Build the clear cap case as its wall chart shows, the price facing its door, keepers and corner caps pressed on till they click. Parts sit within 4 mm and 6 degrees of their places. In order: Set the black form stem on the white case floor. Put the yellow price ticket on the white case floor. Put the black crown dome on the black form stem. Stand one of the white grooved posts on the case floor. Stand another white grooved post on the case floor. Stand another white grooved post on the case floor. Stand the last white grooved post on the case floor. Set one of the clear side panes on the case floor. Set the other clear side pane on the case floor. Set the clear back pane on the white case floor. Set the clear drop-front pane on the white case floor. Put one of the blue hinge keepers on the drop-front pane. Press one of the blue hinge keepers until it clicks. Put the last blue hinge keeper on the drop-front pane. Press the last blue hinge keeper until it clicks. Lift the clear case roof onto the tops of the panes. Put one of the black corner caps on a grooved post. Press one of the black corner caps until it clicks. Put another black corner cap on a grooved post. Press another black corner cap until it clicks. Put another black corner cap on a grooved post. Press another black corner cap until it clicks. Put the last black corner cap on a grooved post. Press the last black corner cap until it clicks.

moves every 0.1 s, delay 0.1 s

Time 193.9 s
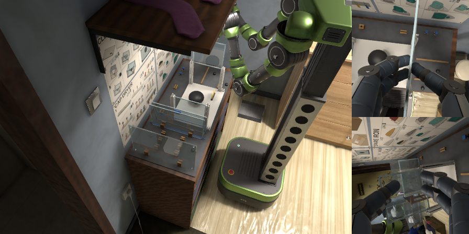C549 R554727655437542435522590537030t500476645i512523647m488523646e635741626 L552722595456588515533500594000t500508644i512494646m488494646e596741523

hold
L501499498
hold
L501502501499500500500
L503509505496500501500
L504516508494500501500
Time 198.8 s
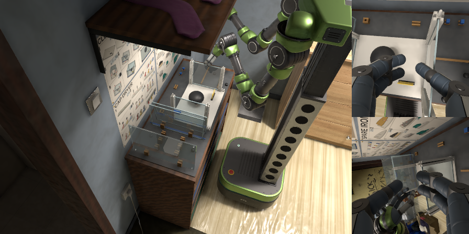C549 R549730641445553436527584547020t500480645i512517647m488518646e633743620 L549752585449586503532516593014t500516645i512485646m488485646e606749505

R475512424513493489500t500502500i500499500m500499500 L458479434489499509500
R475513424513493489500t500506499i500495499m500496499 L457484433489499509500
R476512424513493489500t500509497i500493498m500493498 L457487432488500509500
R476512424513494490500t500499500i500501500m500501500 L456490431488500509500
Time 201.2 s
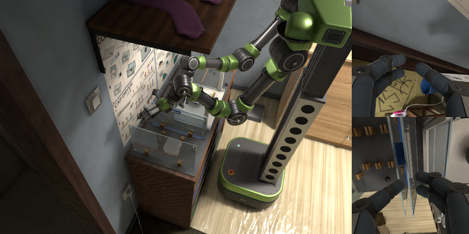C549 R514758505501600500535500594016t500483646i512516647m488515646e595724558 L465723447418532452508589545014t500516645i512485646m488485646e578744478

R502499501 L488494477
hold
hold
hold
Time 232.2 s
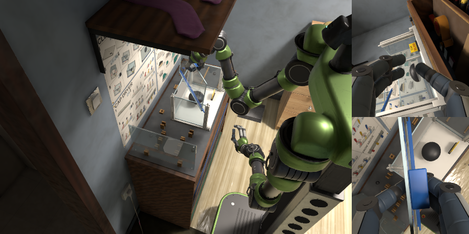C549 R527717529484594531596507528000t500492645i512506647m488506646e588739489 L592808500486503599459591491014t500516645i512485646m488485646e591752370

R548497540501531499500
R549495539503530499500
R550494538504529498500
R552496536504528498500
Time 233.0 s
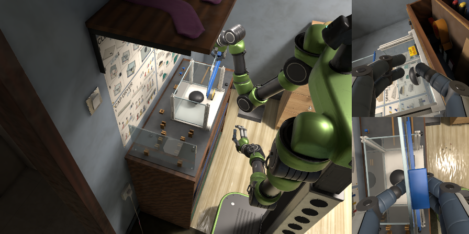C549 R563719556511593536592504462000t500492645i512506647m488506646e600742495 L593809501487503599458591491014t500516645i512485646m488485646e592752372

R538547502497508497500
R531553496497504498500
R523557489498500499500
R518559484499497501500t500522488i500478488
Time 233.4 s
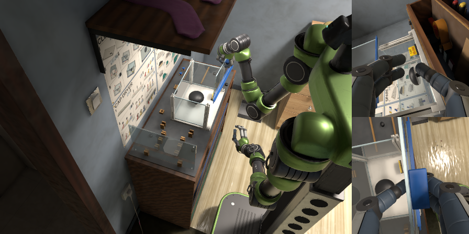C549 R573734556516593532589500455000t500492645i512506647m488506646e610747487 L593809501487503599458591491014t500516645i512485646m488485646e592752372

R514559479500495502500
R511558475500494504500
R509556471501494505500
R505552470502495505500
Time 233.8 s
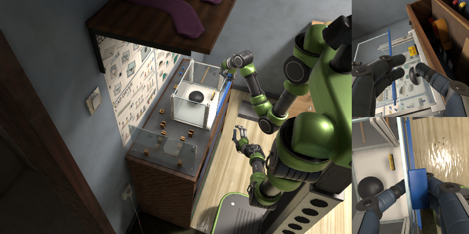C549 R578754550512594532592502460000t500492645i512506646m488506646e623752469 L593809501487503599458591491014t500516645i512485646m488485646e592752372

R495542478502496504500
R484529489502497503500
R475517500
R474510506 L500499500
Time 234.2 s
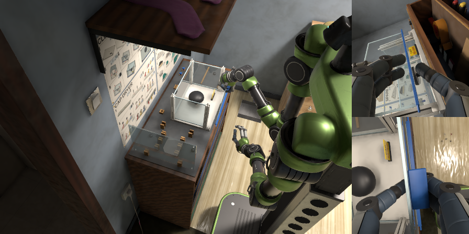C549 R575768544506594534593507464000t500492645i512506646m488506646e633752454 L593809501487503599458591491014t500516645i512485646m488485646e592752372

R481504506
hold
hold
hold
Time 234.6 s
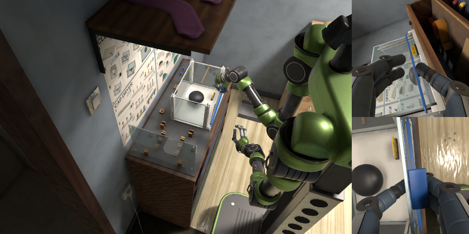C549 R569770546506594534593507464000t500492645i512506646m488506646e631753457 L593809501487504599459591491014t500516645i512485646m488485646e592752372

hold
R500498499
R499499499
R499501500500501500500
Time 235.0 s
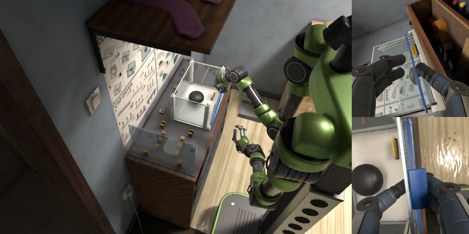C549 R569770546506594534593507465000t500492645i512506646m488506646e631753457 L593809501487503599458591491014t500516645i512485646m488485646e592752372

R498502500500502500500
R498503500
R497503500500502500500
R497504499500502500500
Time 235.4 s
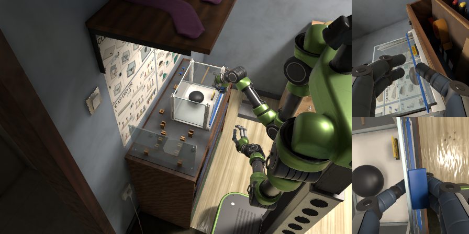C549 R568771546506594534593507463000t500492645i512506646m488506646e631753458 L593809501487503599458591491014t500516645i512485646m488485646e592752372

R497505499
R499505499
R500505499
R501505498
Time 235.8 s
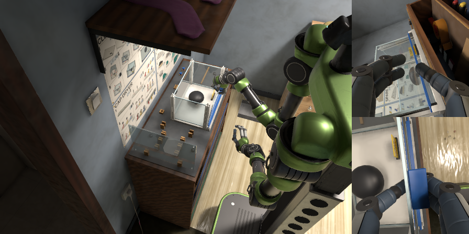C549 R567774547507594534592507461000t500492645i512506646m488506646e631753458 L593809501487503599459591491014t500516645i512485646m488485646e592752372

R501506498
R501506498
R501504498
R501502498
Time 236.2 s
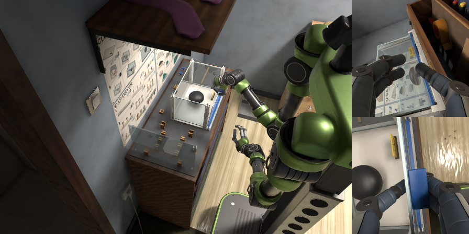C549 R568776547507594534592507461000t500492645i512506646m488506646e631753457 L593809501487503599458591491014t500516645i512485646m488485646e592752372

hold
hold
R498499500499500498500
R495498501498500496500
R493498502498500495500
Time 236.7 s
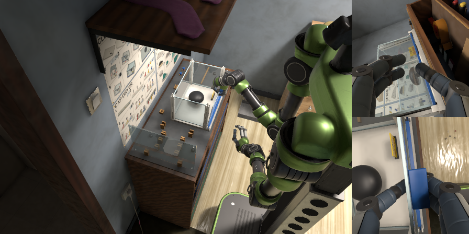C549 R568777546507594534592507461000t500492645i512506646m488506646e631752457 L593809501487503599458591491014t500516645i512485646m488485646e592752372

R494498502498500495500
R496498501499500496500
R497498500499500497500
hold
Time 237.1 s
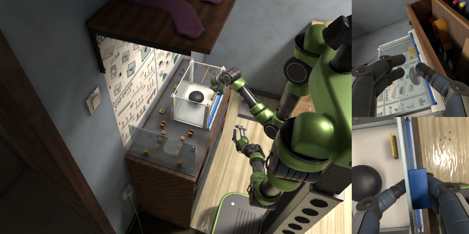C549 R565777547513594532592501461000t500492645i512506646m488506646e628753461 L593809501487503599459591491014t500516645i512485646m488485646e592752372

hold
R500498499
hold
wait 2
Rt500517492i500483491m500487494
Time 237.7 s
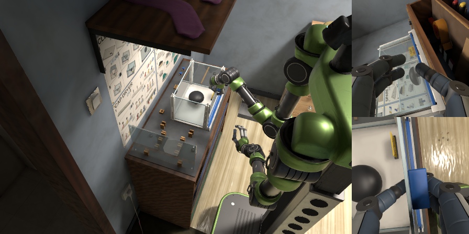C549 R565776548514594531592499461000t500490645i512507647m488508646e627753462 L593809501487503599459591491014t500516645i512485646m488485646e592752372

Rt500506497i500494497m500495498
Rt500499500i500501500m500501500
Rt500498500i500502500m500502500
Rt500497500i500503500m500503500
Rt500496500i500504500m500504500
Rt500488500i500513500m500512500
Rt500481500i500521500m500520500
Rt500483500i500520500m500519500
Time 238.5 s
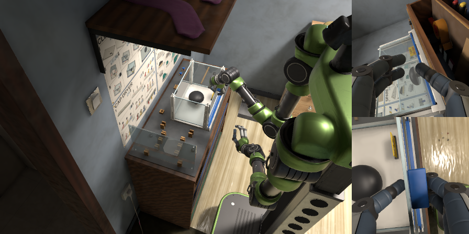C549 R565776548514594531592499461015t500483645i512514647m488515646e627753462 L593809501487503599458591491014t500516645i512485646m488485646e592752372

Ri500513500
Rt500495500
hold
hold
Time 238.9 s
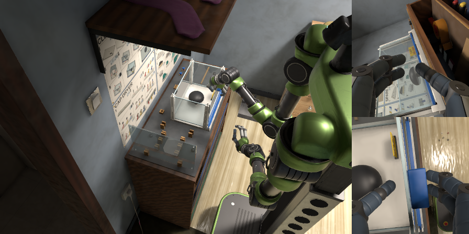C549 R565776548514594531592499461045t500468645i512530647m488531646e627753462 L593809501487503599458591491014t500516645i512485646m488485646e592752372

R501497499
R501494499
R501486499
R500476498
R500464498
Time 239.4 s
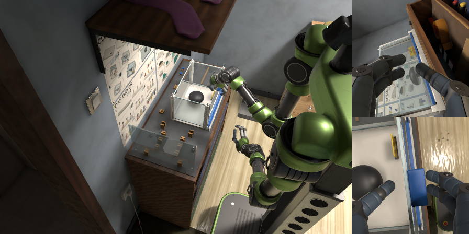C549 R565774548514594531592499461045t500468645i512531647m488531646e627753463 L593809501487503599458591491014t500516645i512485646m488485646e592752372

R500456498
R501457499
R501463499
R501477499
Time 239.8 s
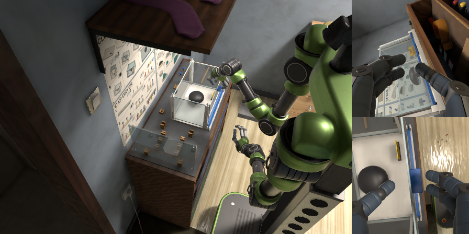C549 R565761548514594531592499461045t500468645i512531647m488531646e623752467 L593809501487503599458591491014t500516645i512485646m488485646e592752372

R501488498
hold
hold
hold
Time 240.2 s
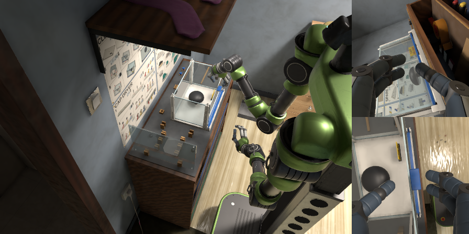C549 R565756548514594531592499461045t500468645i512531647m488531646e621752470 L593809501487503599458591491014t500516645i512485646m488485646e592752372

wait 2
R498497498505493496500
R495496497509486493500
R491494496515478489500
R489492495518473487500
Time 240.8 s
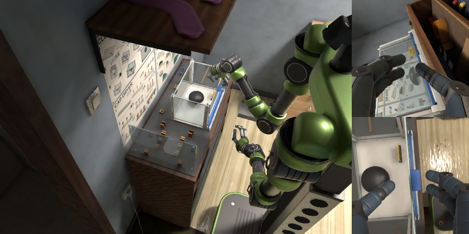C549 R564756548515592536594497467045t500468645i512531647m488531646e621752469 L593809501487503599459591491014t500516645i512485646m488485646e592752372

R488492495520469485500
R487491495521468484500
R487492495522468484500
R487492495522469485500
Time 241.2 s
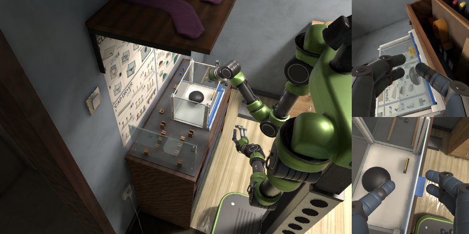C549 R560753547513579560599485498045t500468645i512531647m488531646e624753464 L593809501487503599458591491014t500516645i512485646m488485646e592752372

R488493495522469484500
R488492495522469484500
R488492495522469484500
R488493495522470483500
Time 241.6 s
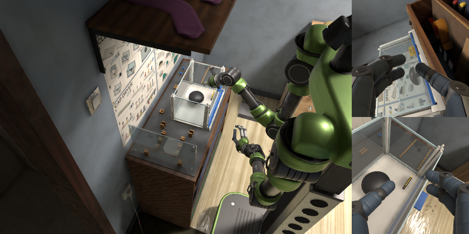C549 R555751546500559581589464526045t500468645i512531647m488531646e631753459 L593809501487503599458591491014t500516645i512485646m488485646e592752372

R487493495523470483500
R487492495523470483500
R487492495524470483500
R487491495524471483500
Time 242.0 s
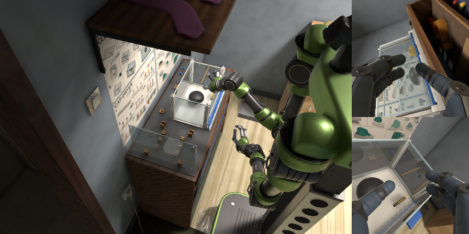C549 R550748545479538590568439542045t500468645i512531647m488531646e636752455 L593809501487503599458591491014t500516645i512485646m488485646e592752372

R487492494524471483500
R488491494524471483500
R488491494524471483500
R488491493525471484500
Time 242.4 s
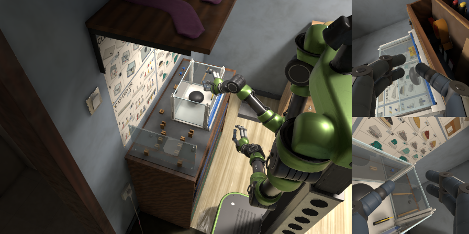C549 R545745544454520587539417539045t500468645i512531647m488531646e640751452 L593809501487503599458591491014t500516645i512485646m488485646e592752372

R488491493525472484500
R488491493526472484500
R487491493526472484500
R488491493525473485500
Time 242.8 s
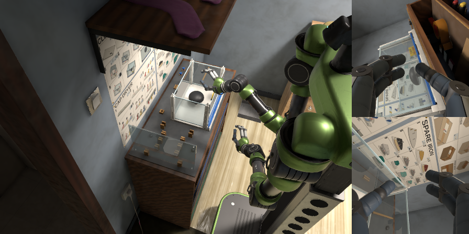C549 R541742542430507571512403521045t500468645i512531647m488531646e640751450 L593809501487503599458591491014t500516645i512485646m488485646e592752372

R489493494522476487500
R492494495518481489500
R495496496512488493500
hold
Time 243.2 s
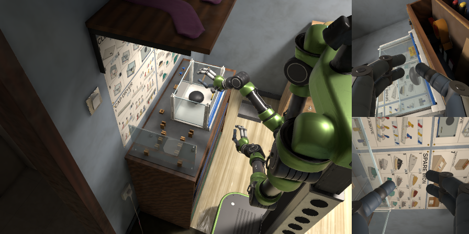C549 R536739539413503550494400495045t500468645i512531647m488531646e637752451 L593809501487503599458591491014t500516645i512485646m488485646e592752372

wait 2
R501499499
hold
B500499500
B500495500
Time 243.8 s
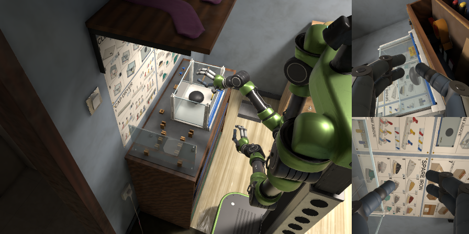C549 R536739539411503546491401490045t500468645i512531647m488531646e637752451 L593809501487503599458591491014t500516645i512485646m488485646e592752372

B501490500
B502485500
B502480500
B502474500
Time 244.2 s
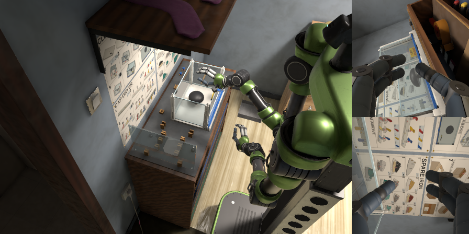C549 R537739542411503546491401489045t500468645i512531647m488531646e637752455 L594809504487503599459591492014t500516645i512485646m488485646e593752376

B503469500
B504465500
B504460500
B504456500
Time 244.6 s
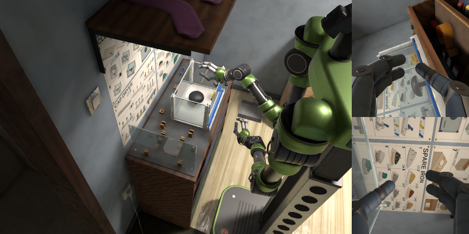C549 R540739554411503546491401490045t500468645i512531647m488531646e641752467 L598809517487503599458591491014t500516645i512485646m488485646e596752388

B504452500
B505448500
B505444500
B506442500
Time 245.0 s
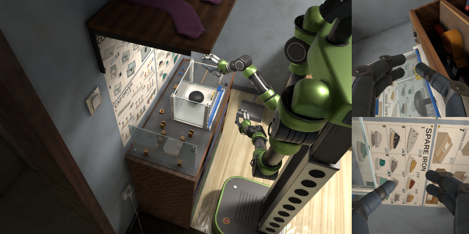C549 R545739574411503546491401490045t500468645i512531647m488531646e646752487 L603809536487503599459591491014t500516645i512485646m488485646e602752408

B506439500
B506437500
B506434500
B506433499
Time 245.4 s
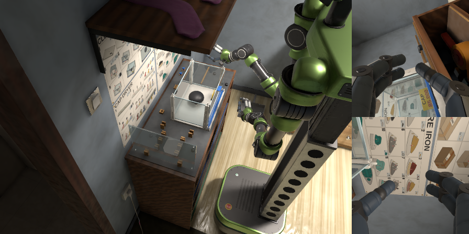C549 R552739599411503546491401490045t500468645i512531647m488531646e653752512 L610809561487503599459591491014t500516645i512485646m488485646e608752433

B507431500
B507431500
B507430500
B506431500
